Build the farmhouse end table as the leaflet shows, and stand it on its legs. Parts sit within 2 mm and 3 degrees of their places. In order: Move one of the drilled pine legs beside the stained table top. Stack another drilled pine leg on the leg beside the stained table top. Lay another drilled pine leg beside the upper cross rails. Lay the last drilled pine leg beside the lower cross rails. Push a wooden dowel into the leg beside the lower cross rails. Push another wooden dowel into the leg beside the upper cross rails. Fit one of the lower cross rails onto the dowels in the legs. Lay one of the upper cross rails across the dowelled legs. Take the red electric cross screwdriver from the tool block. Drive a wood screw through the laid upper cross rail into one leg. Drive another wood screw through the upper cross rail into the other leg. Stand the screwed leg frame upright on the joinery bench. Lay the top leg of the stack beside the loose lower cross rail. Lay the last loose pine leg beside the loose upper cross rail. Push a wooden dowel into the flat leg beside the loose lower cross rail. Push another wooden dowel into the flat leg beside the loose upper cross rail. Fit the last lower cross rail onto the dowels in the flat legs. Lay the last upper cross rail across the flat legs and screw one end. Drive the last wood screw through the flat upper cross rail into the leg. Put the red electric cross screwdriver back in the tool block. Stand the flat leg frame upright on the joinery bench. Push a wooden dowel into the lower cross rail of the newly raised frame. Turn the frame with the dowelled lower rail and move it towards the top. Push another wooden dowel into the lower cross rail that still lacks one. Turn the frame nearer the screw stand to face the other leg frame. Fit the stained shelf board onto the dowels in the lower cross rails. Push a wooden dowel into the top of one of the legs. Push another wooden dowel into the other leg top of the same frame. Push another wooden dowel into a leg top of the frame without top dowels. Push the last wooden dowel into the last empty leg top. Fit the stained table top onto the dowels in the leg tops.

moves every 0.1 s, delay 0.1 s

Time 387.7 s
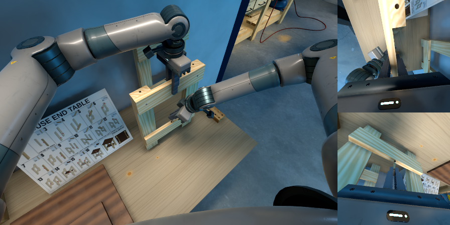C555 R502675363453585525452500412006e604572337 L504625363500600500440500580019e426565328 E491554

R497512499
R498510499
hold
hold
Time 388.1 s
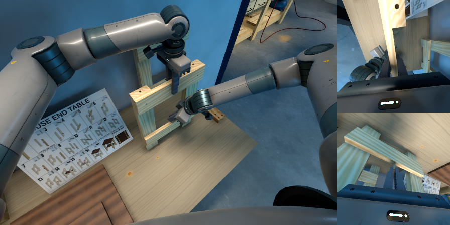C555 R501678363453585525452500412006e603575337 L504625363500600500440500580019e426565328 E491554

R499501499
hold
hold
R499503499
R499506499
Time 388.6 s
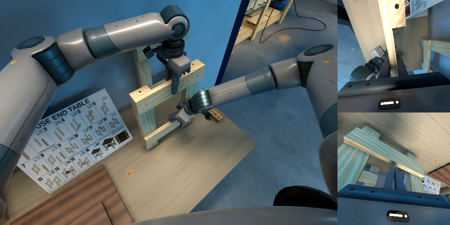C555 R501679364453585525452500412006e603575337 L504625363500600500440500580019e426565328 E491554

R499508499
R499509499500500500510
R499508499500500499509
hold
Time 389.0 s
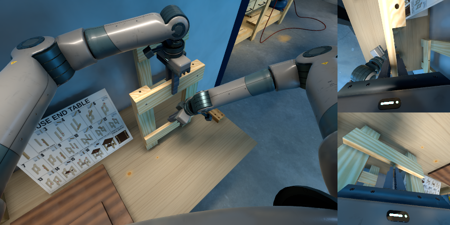C555 R502681364453585525452500412015e603576337 L504625363500600500440500580019e426565328 E491554

hold
hold
R499494498
R499489499
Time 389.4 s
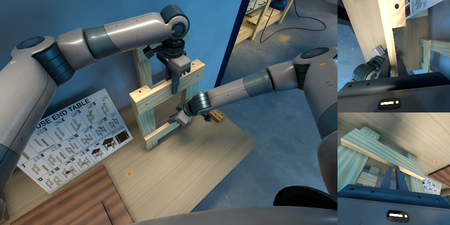C555 R501682363454585525452500412015e603577337 L504625362500600500440500580019e426565328 E491554

R498485499
R498484500
R499488499
hold
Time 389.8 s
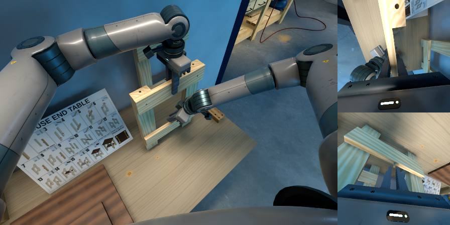C555 R501677364454585526452500412015e603574338 L504625363500600500440500580019e426565328 E491554

hold
R499498499500500500485
hold
hold
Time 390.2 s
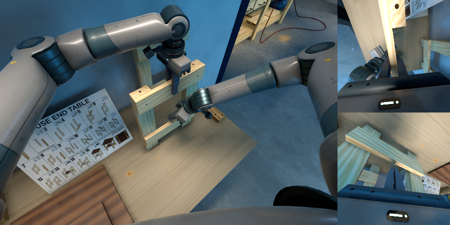C555 R501677364454585525452500412000e603573338 L504625363500600500440500580019e426565328 E491554

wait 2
R499501499
R499504499
R499506499
R499508498
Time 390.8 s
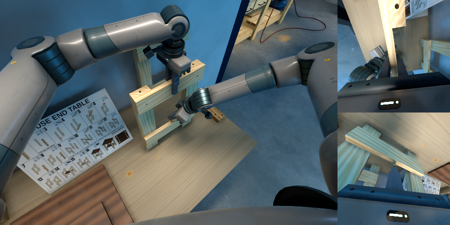C555 R501677364454585525452500412000e603574338 L504625363500600500440500580019e426565328 E491554

R499510498
R500514498500500500500
R499516498
R499517498
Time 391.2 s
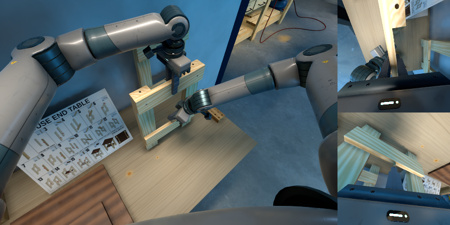C555 R501679364453585526452500412000e603576338 L504625363500600500440500580019e426565329 E491554

R499516498
R499517498
hold
hold
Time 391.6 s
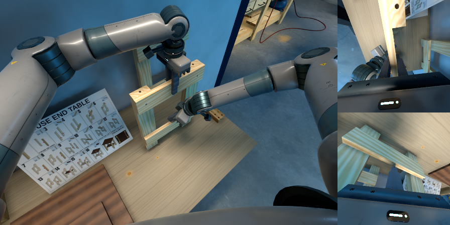C555 R501681365453584526452500412000e603577338 L503626363500600500440500580019e426565329 E491554

hold
E502501
E517515
E540536
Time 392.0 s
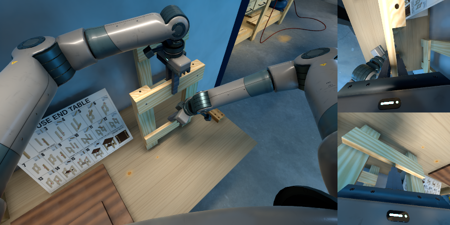C555 R503680365453584527451500413000e604577337 L505625364500600500441500580019e427565330 E491555

E559553
E560553
E541537
hold
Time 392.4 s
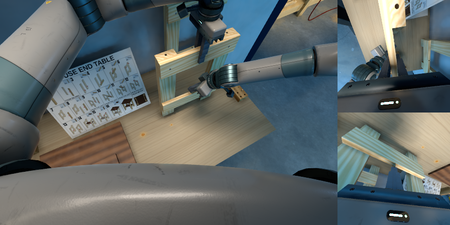C567 R533677364460584536432500426000e625573314 L535621362500600500460500592019e451561347 E504567

hold
hold
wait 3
R499509499
R499504499e496498504
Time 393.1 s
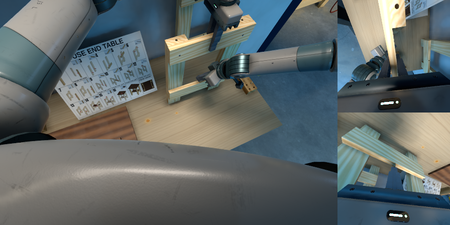C568 R536676364461584537431500428000e627572311 L538621362500600500462500593019e454560349 E506568

R499499499e497493505
R499494498
R502490495
R507486490
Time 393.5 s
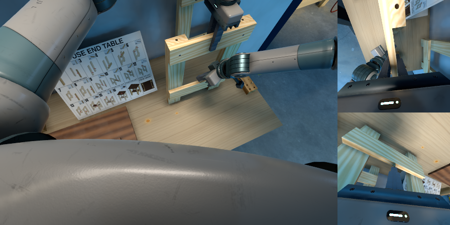C569 R536675362462585537431500428000e628570311 L538621361500600500463500593019e455560348 E506568

R515482483
R521481477
R525482474
R526487471e531494470
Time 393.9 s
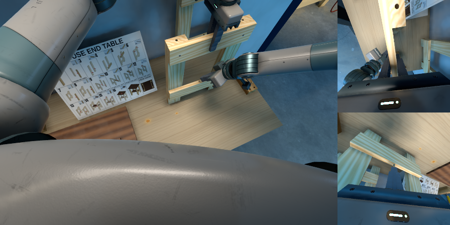C568 R542670357462585537430500428000e634566306 L538621361500600500462500593019e454560348 E506568

R531493467e533502462
R536496462
R542495458500501500500
R546492456499502499500 L499498498
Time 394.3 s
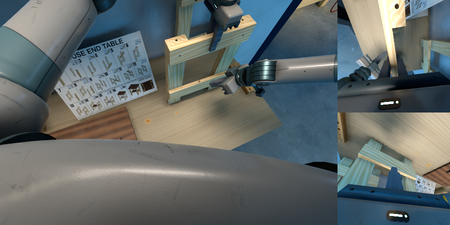C569 R553668347462585537430500428000e645567292 L538621361500600500463500593019e454560348 E506568

R545483461496504498500 L499493498
R544471469494507497500 L498488498
R541456479491511496500 L497482496500497500500
R540445484489514495500 L494478493500494500500
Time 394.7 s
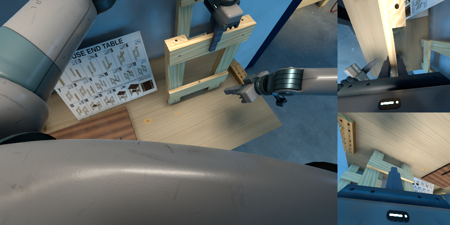C569 R567661336466587535426498433000e655559278 L538620360500600498462501592019e453560348 E506568

R540435487487517494500e514449476 L489480486502488500500e491490502
R542429486486518493500e512449475 L485481479502482500500e486494502
R543425486485519493500e510453474 L480486471501476500500e483500502
R543423487485519493500e508458475 L477489467500471500500e482503502
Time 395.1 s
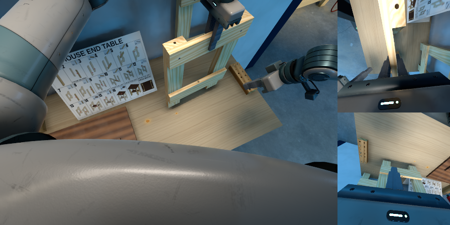C569 R581640333478593528415496448000e660544269 L535615355501600500446500584019e450558348 E506568

R544423487484520493500e505463477 L475493465500468501500e481504501
R544423487484520492500e503466481 L475495464500468501500e481505500
R544422487484520492500e501469485 L474495464500467501500e481499501
R543423487484519492500e499471489 L474495463500468501500e480489501
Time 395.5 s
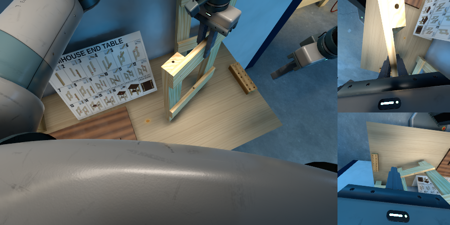C569 R595618330490598516405496468000e662533261 L527615345500600500419500559019e443560349 E506568

R539428487486517493500e498474493 L474495463500467501500e479486503
R533437488488515494500e497477497 L474495462500468501500e484489502
R525451491490512495500 L473495462499467501500e484496500
R517465493493509497500 L474495462499468501500e487501499
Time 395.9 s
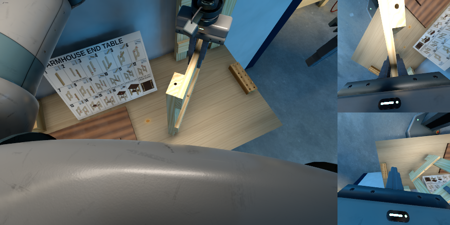C569 R607598327498600504401498485000e662527258 L520615334501600501403500526019e437558349 E506568

R510479496 L474495463499467501500e488502499
L474495463499468501500e489502499
R501495498499501499500 L474496463500467501500e491502499
L474496464499468501500e489503499
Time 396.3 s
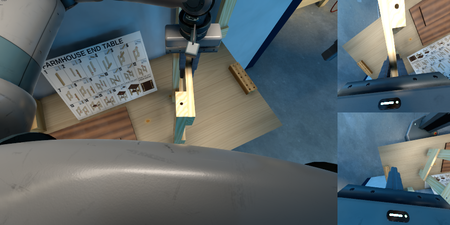C569 R610593326499600500401499490000e661525258 L512615323501600500401501489019e432559349 E506568

L477496467499472501500e493501499
L480497472499477501500e495502499
L486501480499485501500e497503499
R499499499 L492505488e498506499
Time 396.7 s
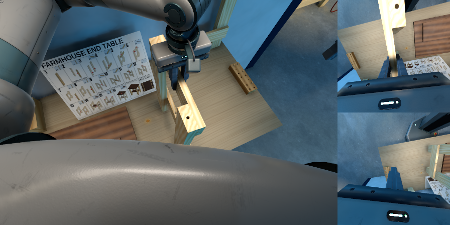C568 R610593326500600500401500490000e661525258 L506616314500600500408500461019e430560348 E506568

L496505494500497501500e498505500
Le501501500
hold
L498495498499500502500
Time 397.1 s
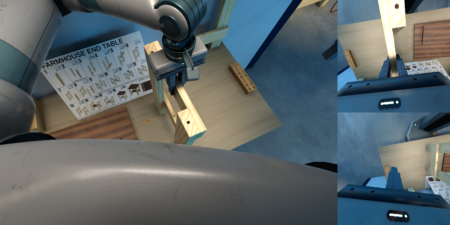C569 R610593326500600500401500490000e661525258 L506618313500600500409500459019e429562348 E506568

hold
hold
L499495499
hold
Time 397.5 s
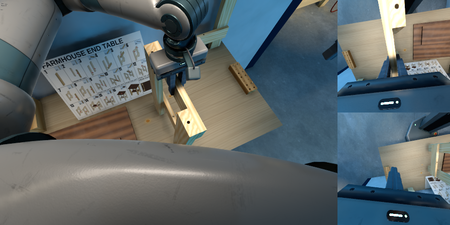C568 R610593326500600500401500490000e661525258 L506618313499600500409499459019e430562348 E506568

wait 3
R498499498
hold
hold
L498498498
L497501498
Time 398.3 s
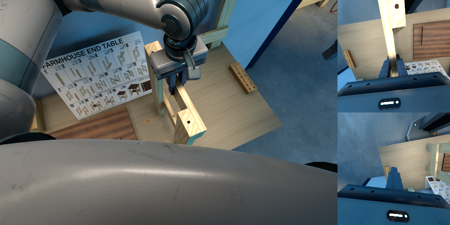C568 R609593326500600500401500490000e661525258 L506618313499600500409499459019e430562348 E506568

L497502498
L498502498
L498500498500500501500
L499499498
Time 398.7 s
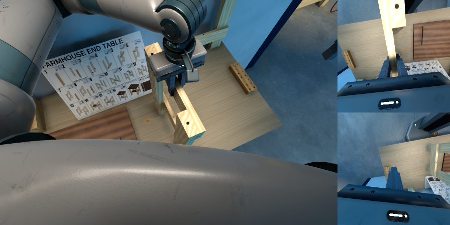C568 R609593326500600500401500490000e661525258 L506620313500600500409499459019e429564348 E506568

hold
hold
hold
L498501498501500500510
L498501498501500500503
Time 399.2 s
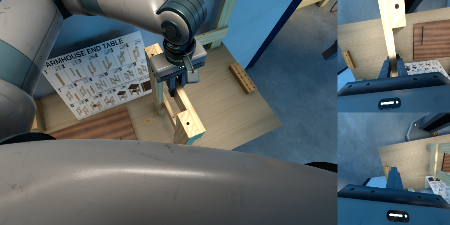C568 R609593326500600500401500490000e661525258 L506621313500600500409499459019e429564348 E506568

hold
L499501499500500500500
L499500500500500500511
hold
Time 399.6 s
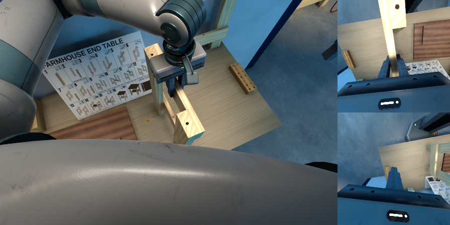C568 R609593326500600500401500490000e661525259 L506621313500600500409500459025e429564348 E506568

hold
hold
L499496498500500500520
L499490498
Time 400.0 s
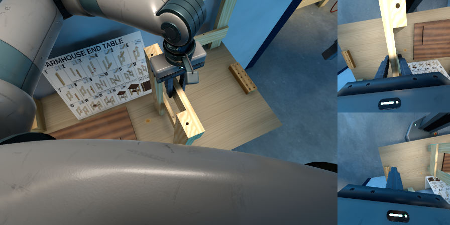C568 R609593326500600500401500490000e661525259 L506621313500600500409500459048e430564348 E506568

L499479499
L498465499e501468504
L497453500e497448505
Re500503502 L495446500e495441503
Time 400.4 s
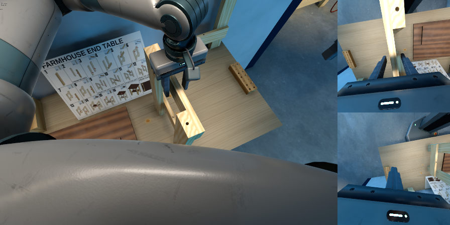C568 R609593326500600500401500490000e661525258 L506615313500600500409500459053e430556349 E506568

L488450502e486448500
L477461505e471466497
L461475511e454482492
L445485517e433495487
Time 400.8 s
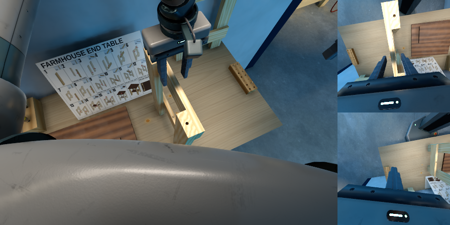C568 R609593326499600500401499490000e661525259 L501600315500600501409500459053e423543349 E506568

L432490522
L423493524
L419494525
L417495525
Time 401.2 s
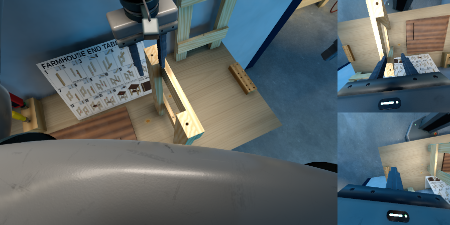C568 R609594326500600500401500490000e662525258 L482598321500600500409500459053e397544340 E506568

L416494526
L416495526
L415494527
L415495527
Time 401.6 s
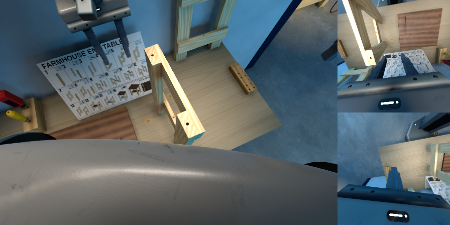C568 R610594326499600500401499490000e662526259 L457596330500600500409500459053e370545323 E506568

L415494527
L416494526
L420494524
L428495522
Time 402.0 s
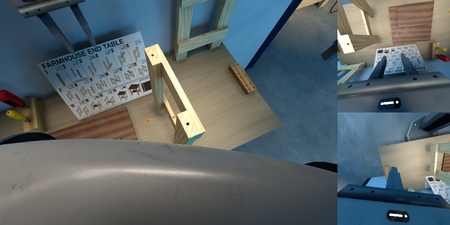C568 R610594326500600500401500490000e662526259 L431595339500600500409500459053e353546304 E506568

L442496518
L458497513
L473498508
L486498504
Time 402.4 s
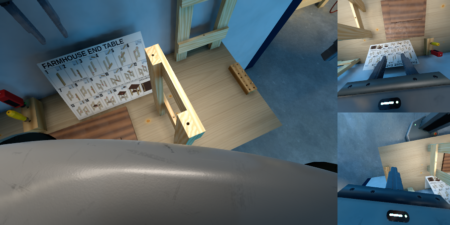C568 R610594327500600500401500490000e662526259 L413594344500600500409500459053e347547294 E506568

hold
R500499498
hold
hold
hold
